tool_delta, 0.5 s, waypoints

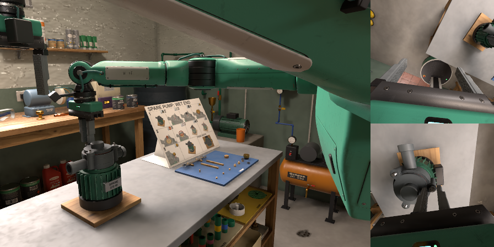R -313 225 817, -1 100 -1, -84 0 55, 21. L -293 40 451, 0 100 0, 34 0 94, 110. Base. Camera 1265, 0 21 98, 100 1 0

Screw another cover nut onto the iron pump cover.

R435465460500500483500 L500500500500500500500
